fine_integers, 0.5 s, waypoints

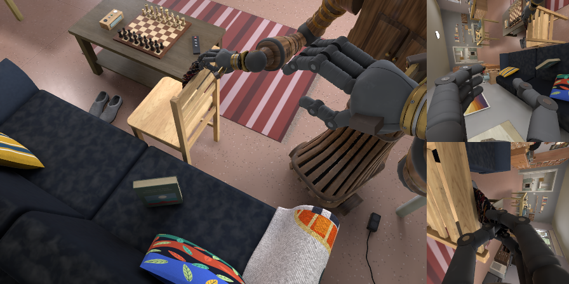R 472 -501 839, 45 -79 -41, 20 -36 91, 0, tips 0 -3 142, 23 -11 140, 0 12 150, -23 -6 143. L 629 72 1346, 16 -89 -43, -8 42 -90, 55, tips 0 37 145, 23 -35 147, 0 -36 147, -23 -35 147. Camera 908 251 1688, -27 -43 -86, -83 56 -2
47168,-50051,83908,19433,5121,3281,0,0,-269,14204,2303,-1083,14004,0,1240,14976,-2303,-606,14294,62870,7209,134603,-2259,25677,-16286,5467,0,3686,14518,2303,-3524,14655,0,-3551,14678,-2303,-3525,14692

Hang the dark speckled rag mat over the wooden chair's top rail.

45238,-46293,79489,18819,5763,3918,0,0,1686,12891,2303,-1075,13948,0,-1289,13808,-2303,-1195,13894,62754,7268,134703,-2260,25669,-16284,5570,0,3763,14504,2303,-3516,14662,0,-3534,14652,-2303,-3559,14696
